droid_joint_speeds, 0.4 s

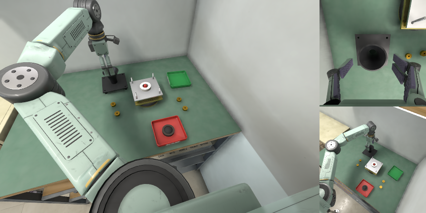R joints -41 105 88 65 77 98 63, 848 84 119, 0 0 -100, -100 -4 0, 100. Torso joints 597. Base. Head -15 52. Camera 229 -20 519, 60 -16 -79, -26 -96 0

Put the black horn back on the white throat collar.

[0.00, -0.04, 0.02, 0.02, 0.02, -0.04, -0.01, 0.17, 0.000, 0.000, 0.000, 0.000, 0.00, 0.00]
